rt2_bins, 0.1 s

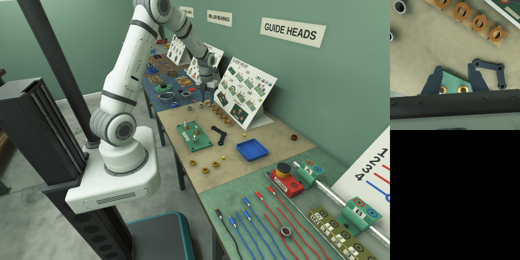R 477 336 132, 0 -1 -100, 69 -72 1, 45. Base. Camera 222 -574 637, 15 79 -59, 97 -23 -6

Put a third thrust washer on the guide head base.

0 140 143 128 128 128 128 151 128 128 128
